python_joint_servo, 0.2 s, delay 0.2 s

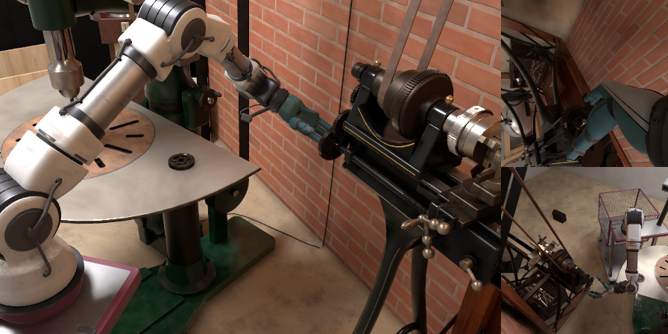R joints 29 53 13 82 -86 75 7, 800 -542 943, -68 -74 0, 55 -51 -66, 96, tips 15 -11 124, 21 102 126, 4 105 126, -12 104 122. Camera -241 -648 1568, 80 22 -56, 27 -96 0
arm.servo_j([0.507, 0.927, 0.224, 1.433, -1.502, 1.317, 0.119])
arm.gripper.move(0.096)
arm.move_thumb(0.015, -0.011, 0.124)
arm.move_index(0.021, 0.102, 0.126)
arm.move_middle(0.004, 0.105, 0.126)
arm.move_ring(-0.012, 0.104, 0.122)

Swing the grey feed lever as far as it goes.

arm.servo_j([0.518, 0.819, 0.281, 1.657, -1.536, 1.247, 0.030])
arm.gripper.move(0.078)
arm.move_thumb(0.015, 0.003, 0.125)
arm.move_index(0.021, 0.092, 0.126)
arm.move_middle(0.004, 0.094, 0.126)
arm.move_ring(-0.012, 0.093, 0.122)
